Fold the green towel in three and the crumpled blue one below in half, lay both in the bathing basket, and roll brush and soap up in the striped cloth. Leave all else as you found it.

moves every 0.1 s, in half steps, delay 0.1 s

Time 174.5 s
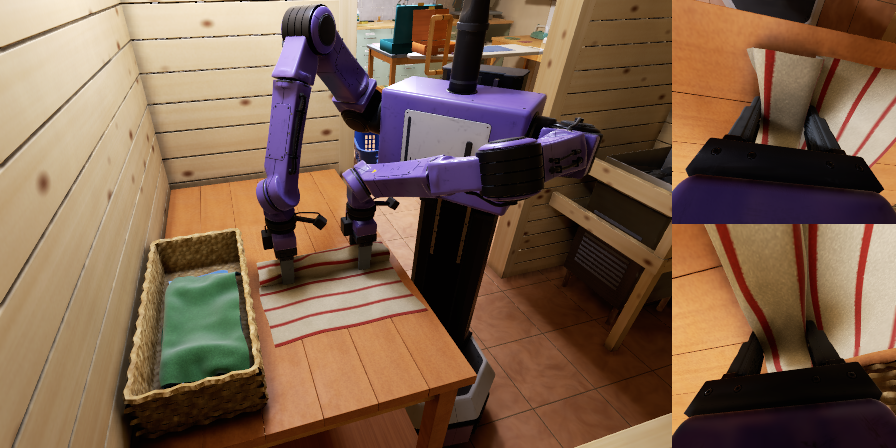C533 R474655428500600500527500404059e491527465 L519655441500600500527500404058e572567385

hold
R501498502500500500490 L500498500501500502490
R501500502500500500490 L500498500500500500490
R500500500500500500490 L500500500500500500490
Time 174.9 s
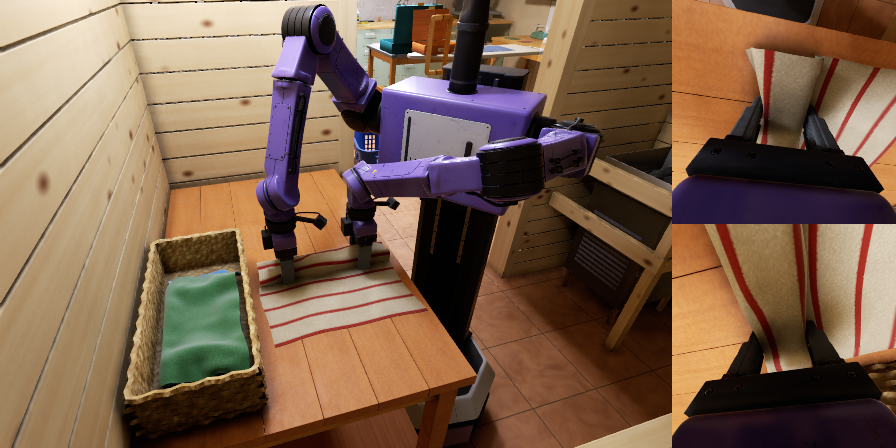C533 R474655428500600500527500404059e491527465 L519655441500600500527500404056e572567385

R500500500500500500490 L500500500500500500490
R500500500500500500490 L500500500500500500490
R500500500500500500490
R500500500500500500490
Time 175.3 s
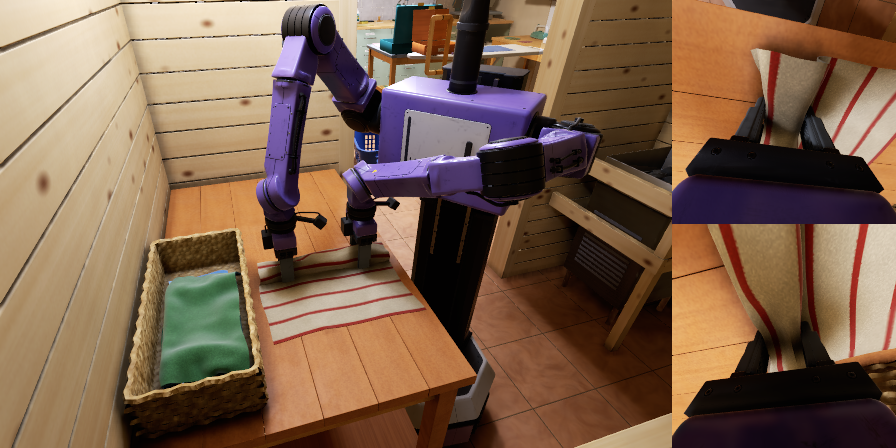C533 R474655428500600500527500404045e491527465 L519655441500600500527500404049e572567385

hold
hold
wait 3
R500462500 L500462500
R500424500e517458549 L500424500e516460496
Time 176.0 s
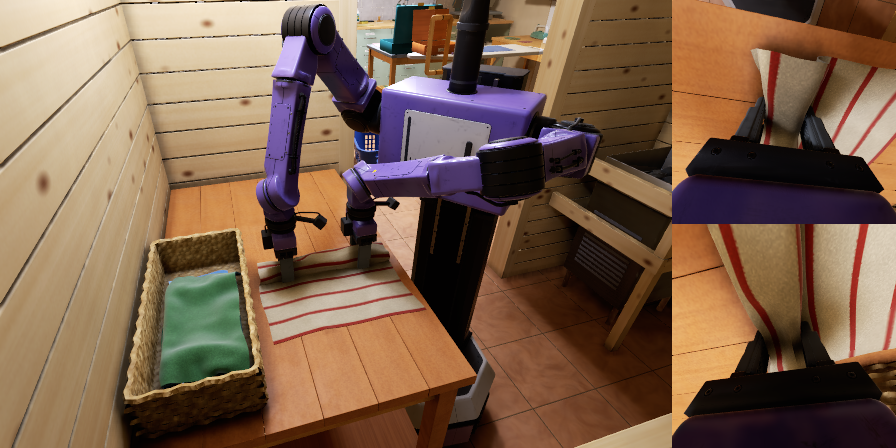C533 R474655428500600500527500404045e491527465 L519655441500600500527500404049e572567385

R502398499e524446566 L501398502e522448495
R503396501 L503396503e522448500
R500396500 L501398502e522446501
R500398500 L499400498e521448504
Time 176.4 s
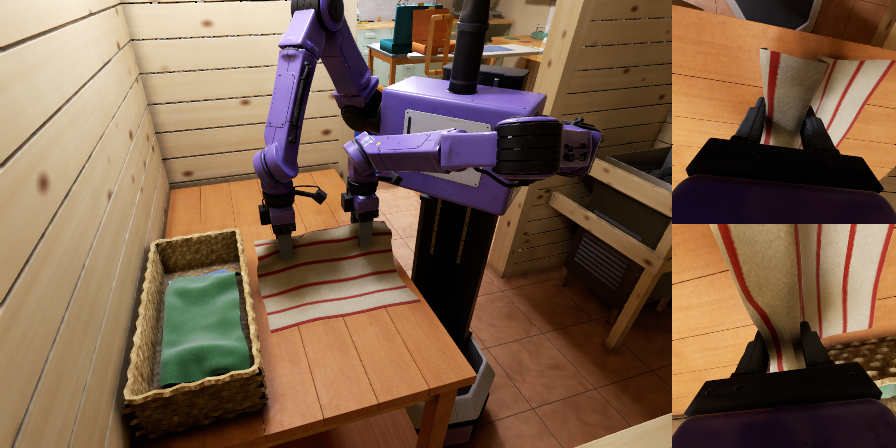C533 R474639428500600499527499404045e495518476 L519638441500600500527500404049e576558384

R500398500 L499398498e522448506
R500398500 L500398500e522450510
R500398500 L501398502e523452512
R502408495e512488545 L501410497e522458510
